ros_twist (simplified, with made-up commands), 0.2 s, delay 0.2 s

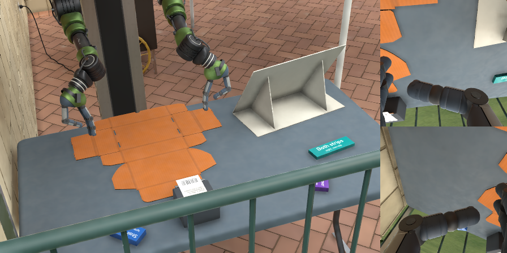R 731 -272 904, 48 -22 -85, -26 89 -38, 30, tips 0 27 116, 12 74 147, -12 74 147. L 709 287 890, 39 12 -91, 7 98 16, 30, tips 0 -27 116, 12 -74 147, -12 -74 147. Base. Camera 2211 -247 1876, -80 21 -57, 29 96 -5

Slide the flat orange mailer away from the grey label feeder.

right_twist: {linear: {x: 0.003, y: 0.000, z: -0.097}, angular: {x: 0.00, y: 0.00, z: 0.00}}
right_gripper: {position: 0.031}
right_thumb: {thumb_x: 0.000, thumb_y: 0.000, thumb_z: 0.000}
right_index: {index_x: 0.000, index_y: 0.000, index_z: 0.000}
right_middle: {middle_x: 0.000, middle_y: 0.000, middle_z: 0.000}
left_twist: {linear: {x: 0.000, y: 0.000, z: -0.099}, angular: {x: 0.00, y: 0.00, z: 0.00}}
left_gripper: {position: 0.030}
left_thumb: {thumb_x: 0.000, thumb_y: 0.000, thumb_z: 0.000}
left_index: {index_x: 0.000, index_y: 0.000, index_z: 0.000}
left_middle: {middle_x: 0.000, middle_y: 0.000, middle_z: 0.000}
cmd_vel: {linear: {x: 0.000, y: 0.000}, angular: {z: 0.00}}
